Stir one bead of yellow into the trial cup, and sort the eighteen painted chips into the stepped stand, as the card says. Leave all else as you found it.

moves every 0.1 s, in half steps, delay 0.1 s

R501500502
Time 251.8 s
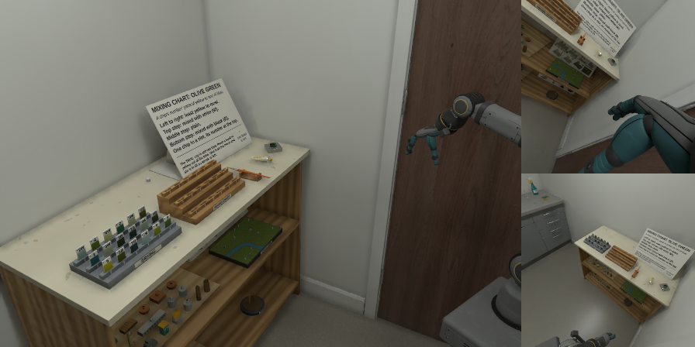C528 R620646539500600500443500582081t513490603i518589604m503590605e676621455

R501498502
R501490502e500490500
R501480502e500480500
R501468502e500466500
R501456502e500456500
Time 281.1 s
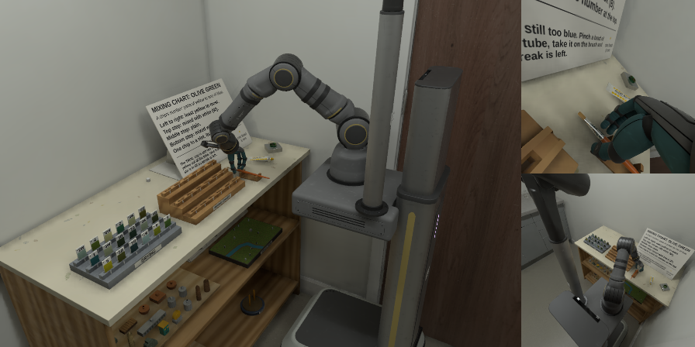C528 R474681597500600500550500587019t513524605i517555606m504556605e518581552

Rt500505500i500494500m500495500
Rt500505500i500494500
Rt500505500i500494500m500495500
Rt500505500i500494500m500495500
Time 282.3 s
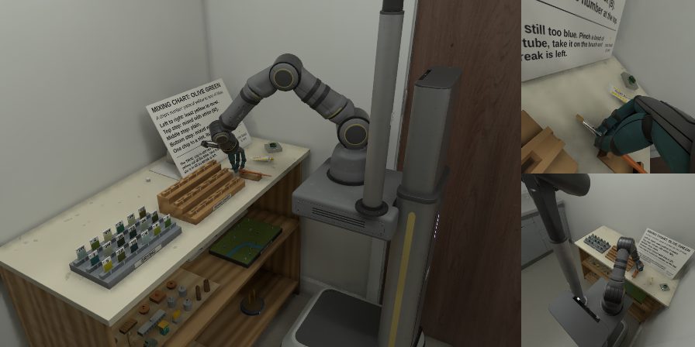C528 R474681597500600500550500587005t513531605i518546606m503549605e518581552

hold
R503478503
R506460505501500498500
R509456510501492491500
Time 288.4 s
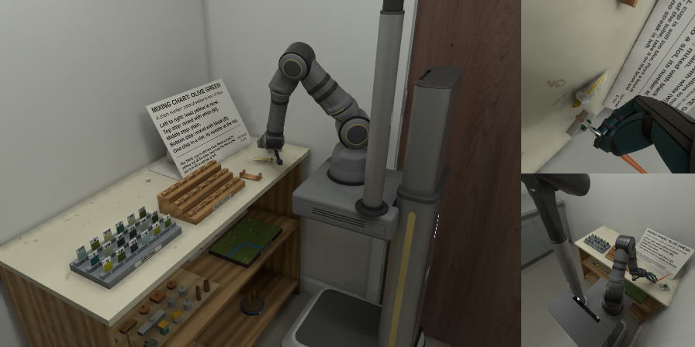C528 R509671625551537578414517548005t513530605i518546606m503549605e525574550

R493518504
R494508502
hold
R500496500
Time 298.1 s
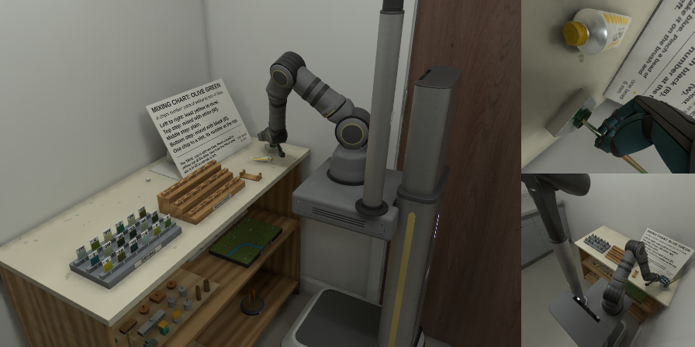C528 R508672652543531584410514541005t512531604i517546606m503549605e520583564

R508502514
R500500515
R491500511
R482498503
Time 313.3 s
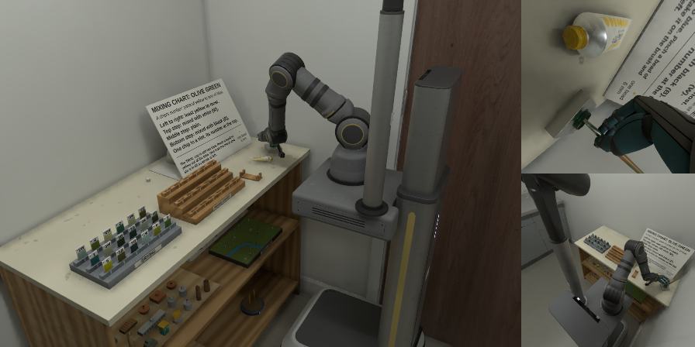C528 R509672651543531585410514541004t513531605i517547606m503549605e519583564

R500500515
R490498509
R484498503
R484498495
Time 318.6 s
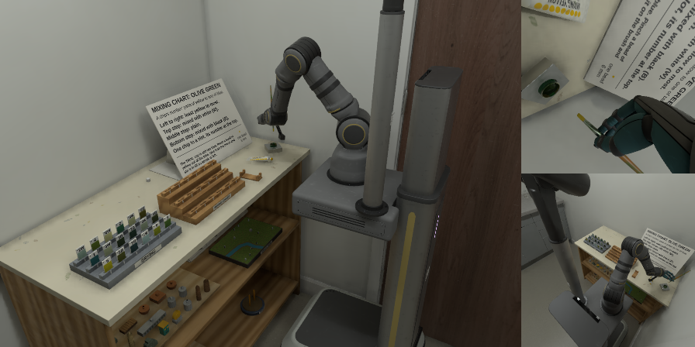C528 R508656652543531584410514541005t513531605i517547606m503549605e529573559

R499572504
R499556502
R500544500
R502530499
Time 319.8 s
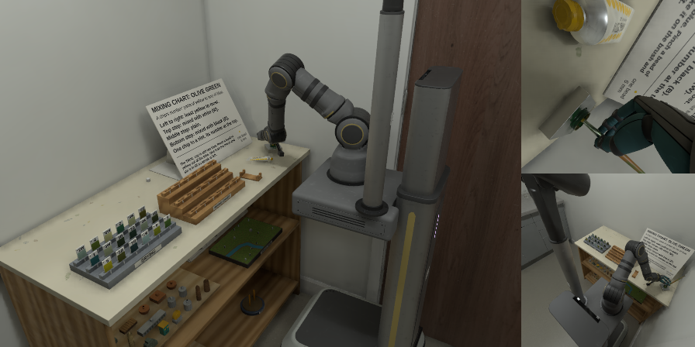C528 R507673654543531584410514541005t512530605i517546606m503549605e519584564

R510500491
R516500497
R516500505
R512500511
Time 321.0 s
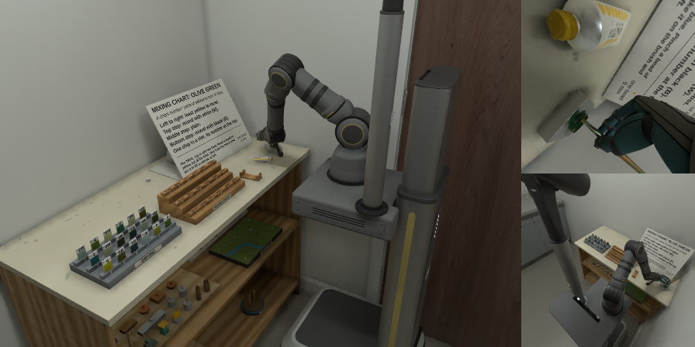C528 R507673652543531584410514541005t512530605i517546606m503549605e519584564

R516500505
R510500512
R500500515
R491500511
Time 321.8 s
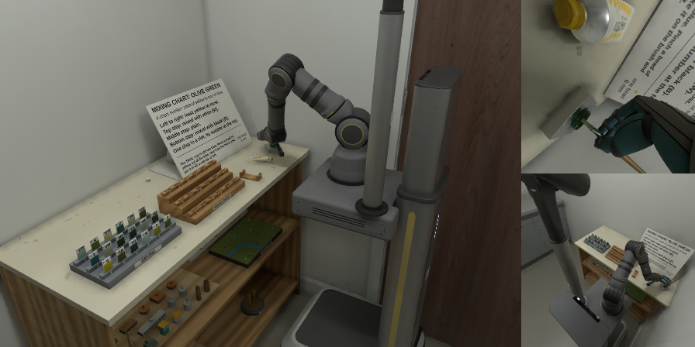C528 R507673654543531584410514541004t512530605i517546606m503548604e519585564

R510500491
R516500497
R516500505
R510500512
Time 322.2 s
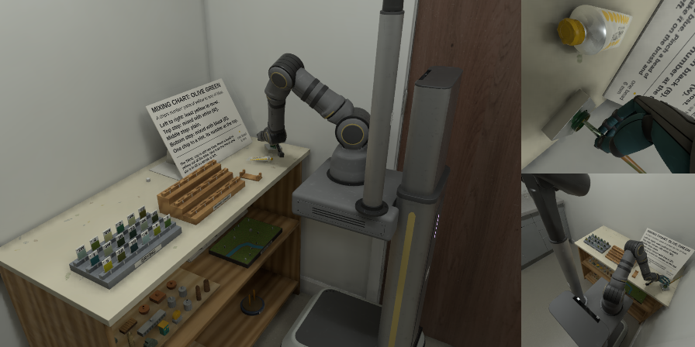C528 R508673652543531585410514541004t512530605i517546606m503548604e519584564

R500500515
R491498511
R485498505
R486498496
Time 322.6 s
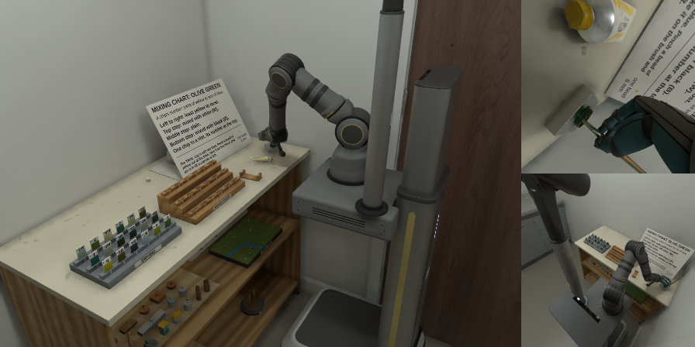C528 R508673654543531584410514541004t512530605i517546606m503548604e519584565

R488500489
R500500487
R510500491
R516500499
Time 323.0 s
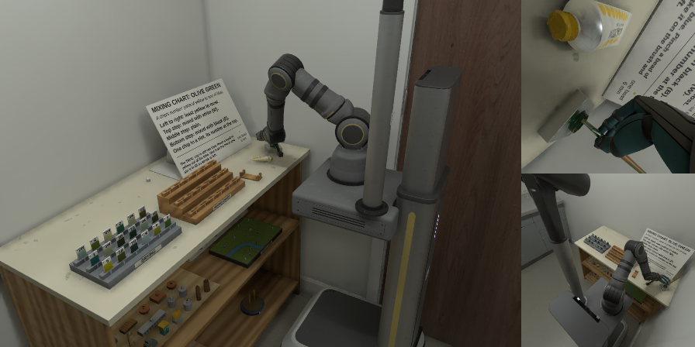C528 R507673652543531584410514541004t512530605i517546606m503548604e519584563

R516500505
R510500512
R500500515
R491500511
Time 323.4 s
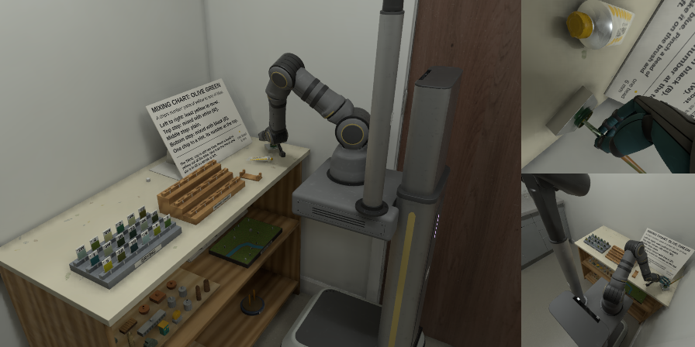C528 R509673653543531584410514541004t512530605i517546606m503548604e519584564

R485498505
R486498496
R490498488
R500500487
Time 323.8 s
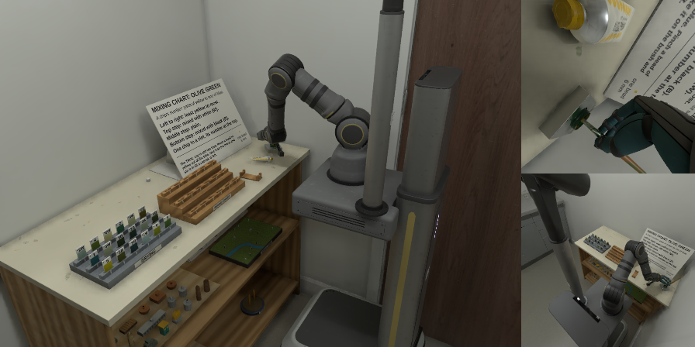C528 R507673654543531585410514541004t512530605i517546606m503548604e518584564

R510500491
R514500498
R516500505
R510500512
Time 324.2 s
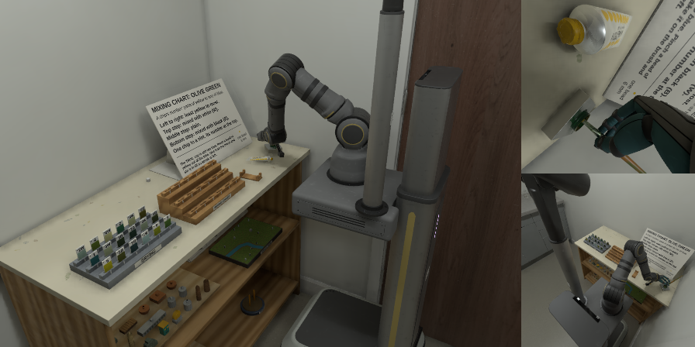C528 R508673652543531584410514541004t512530605i517546606m503548604e519584564

R502500514
R491500511
R485500505
R484500496
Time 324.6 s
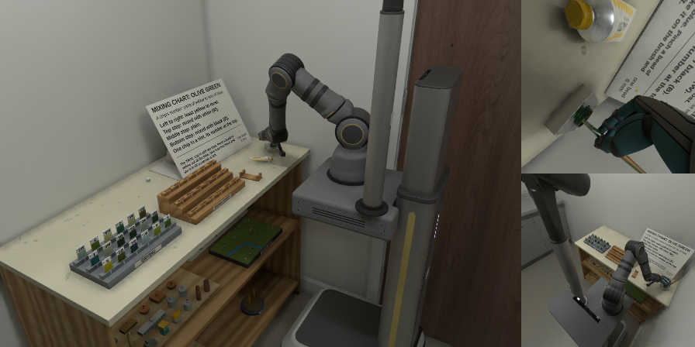C528 R508673654543531584410514541004t512530605i517546606m503548604e519585564

R488500489
R500500487t502508498m501498500e504494499
R509500489
R511500495
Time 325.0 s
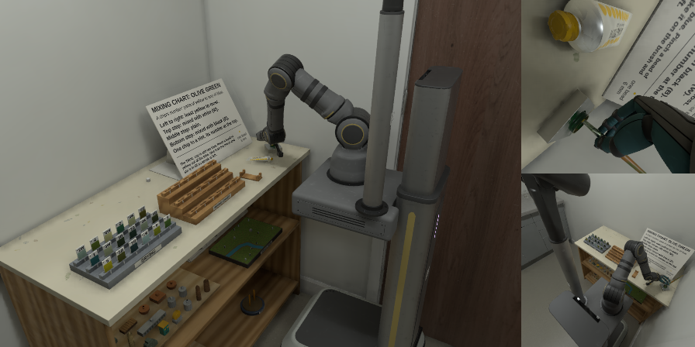C528 R507673652543531584410514541005t513530605i517546606m504548605e519584564

hold
hold
hold
R506500505
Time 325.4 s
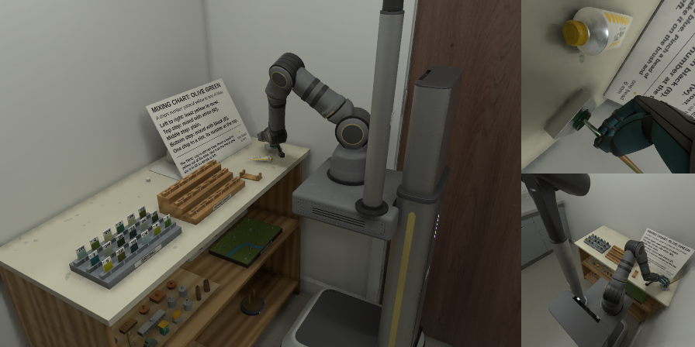C528 R508673652543531585410514541005t513530605i517546606m504548605e519584564

R511500509
R508500514
R500500515
R488500510
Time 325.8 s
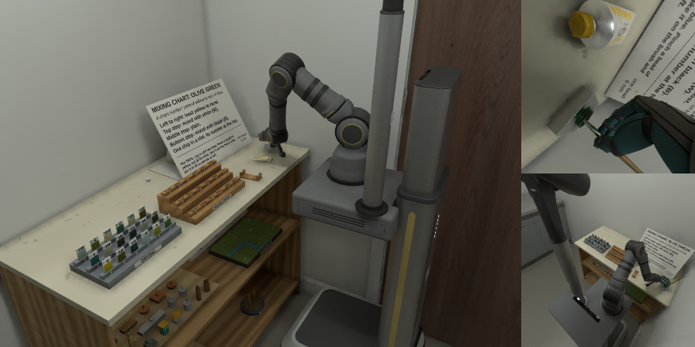C528 R509673653543531584410514541005t513530605i517546606m504548605e519584565

R484500503
R484498496
R490498488
R500500487
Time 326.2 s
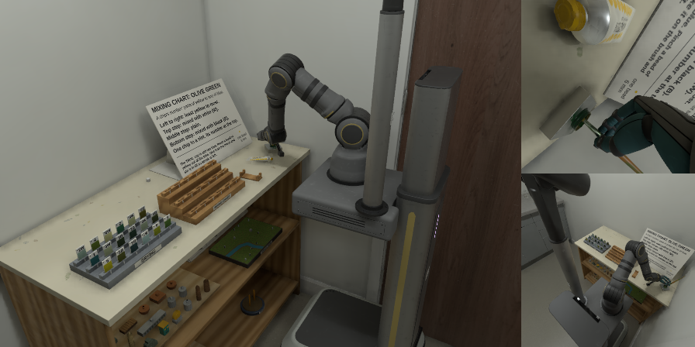C528 R507673654543531584410514541005t513530605i517546606m504548605e519584564

R510500491
R516500499
R516500505
R510500512502500499500
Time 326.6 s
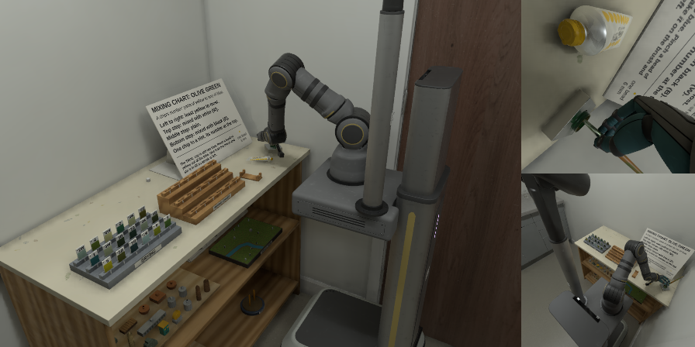C528 R508673652543531585410514541005t513530605i517546606m504548605e519584564

R500500515
R491500511
R485500505
R484498495
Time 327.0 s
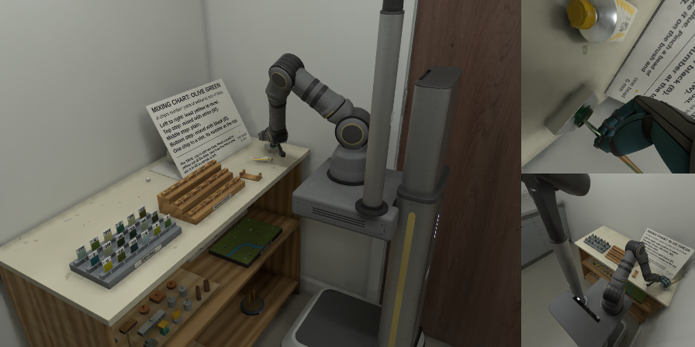C528 R508673654543531585410514541005t513530605i517546606m504548605e519585565

R488498489
R500500487
R512500490
R516500497
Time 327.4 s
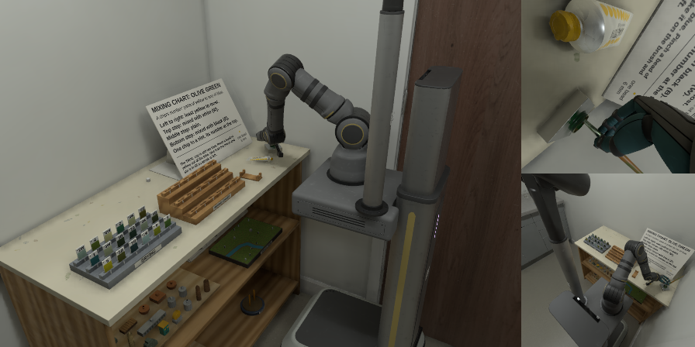C528 R507673652543531585410514541005t513530605i517546606m504548605e518584564

R516500505
R510500512
R500500515
R491500511
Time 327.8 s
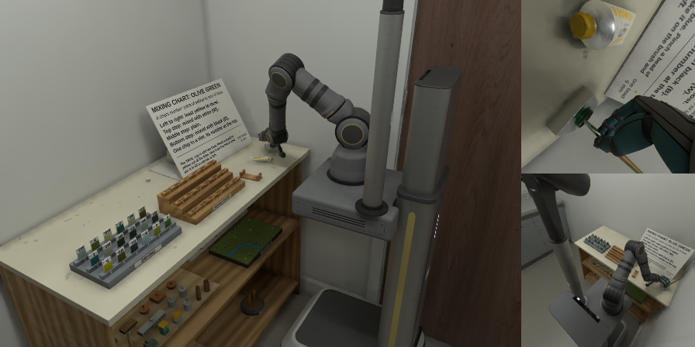C528 R509673653543530585410514541005t513530605i517546606m504548605e519584564

R485500505
R484500496
R488498489
R500498487
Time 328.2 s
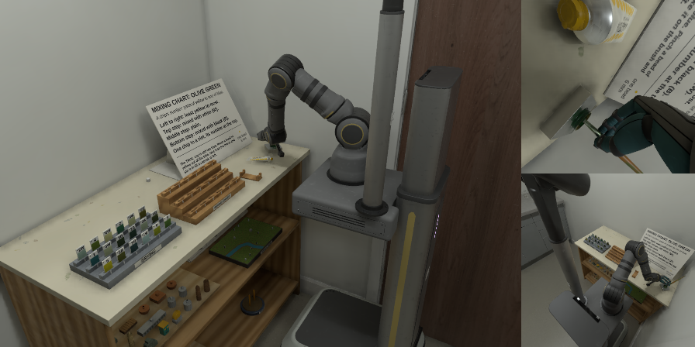C528 R507673654543531585410514541005t513530605i517546606m504548605e518585564

R512500490
R516500499
R516500505
R510500512
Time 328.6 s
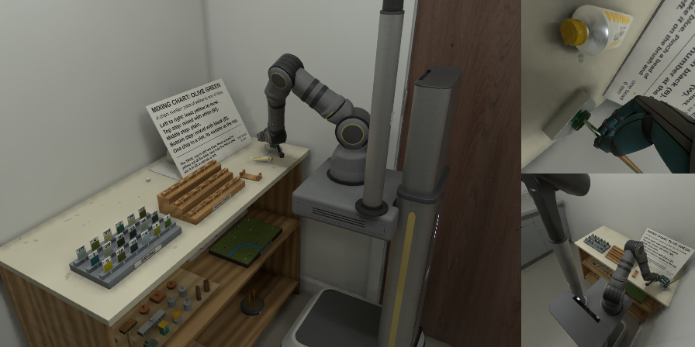C528 R508673652543530585410514541005t513530605i517546606m504548605e519584564

R502500514
R491500511
R485500505
R484498496
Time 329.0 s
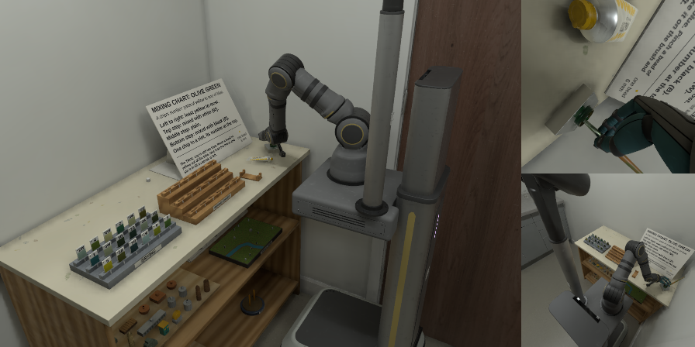C528 R508673654543531585410514541005t513530605i517546606m504548605e518585565

R488498489
R500500487
R510500491
R516500497
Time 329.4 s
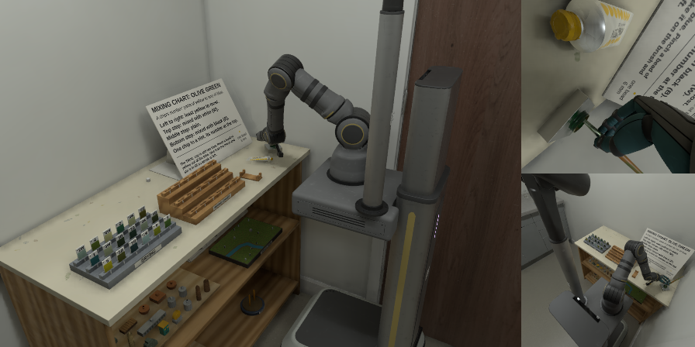C528 R507673652543531585410514541005t513530605i517546606m504548605e518585564

R516500505
R510500512
R500500515
R491500511
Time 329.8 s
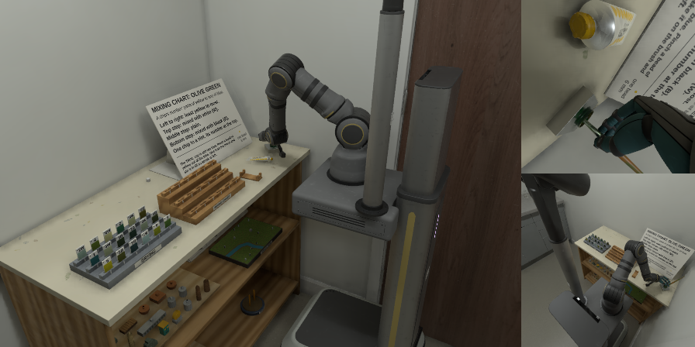C528 R509673653543531585410514541005t513530605i517546606m504548605e519584565

R485500505
R484498496
R488498489
R500500487
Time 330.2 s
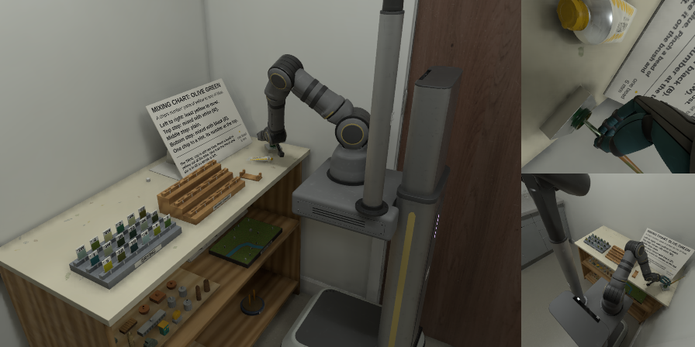C528 R507673654543530585410514541005t513530605i517546606m504548605e518585564

R512500490t501508498i500494498m499497498
R516500497
R516500505
R510500512
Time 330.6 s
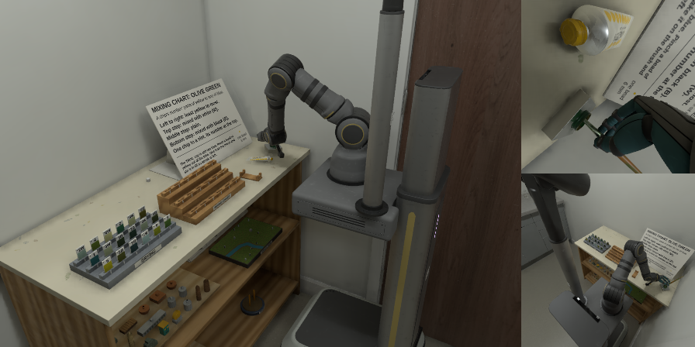C528 R508673652543530585410514541004t513530605i518546606m503548605e519584564

R502500514
R491500511
R485500505
R484498496
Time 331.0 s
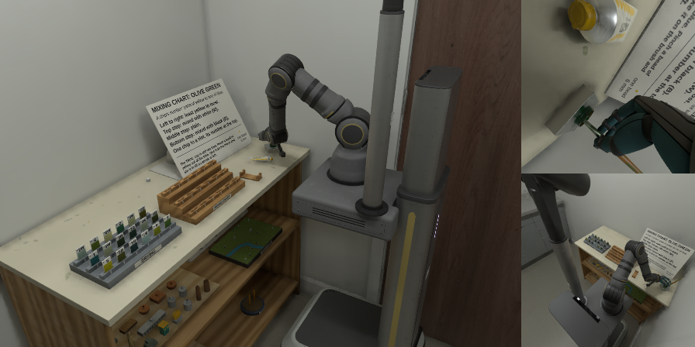C528 R509673654543531585410514541004t513530605i518546606m503548604e519585565

R489498491
R500500487
R509500489
hold
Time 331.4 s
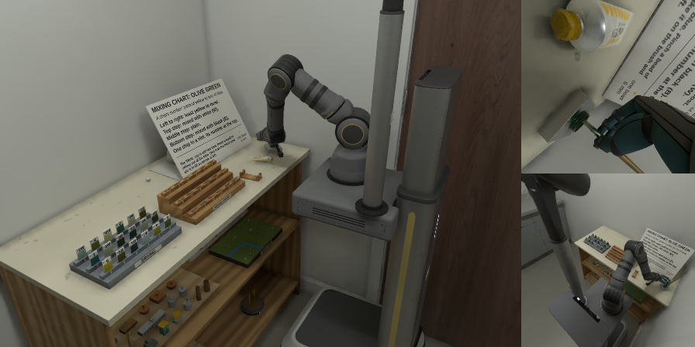C528 R507673653543531585410514541004t513530605i518546606m503548604e518585563

hold
Rm501499500
hold
hold
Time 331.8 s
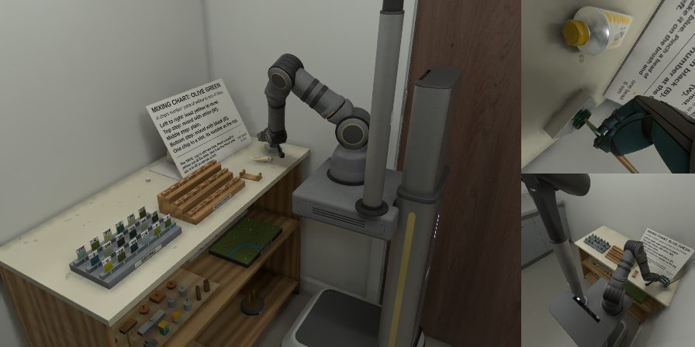C528 R508673652543530585410514541004t513530605i518546606m503548604e518584563

R508498500
R515498502
R512498507
R504496513
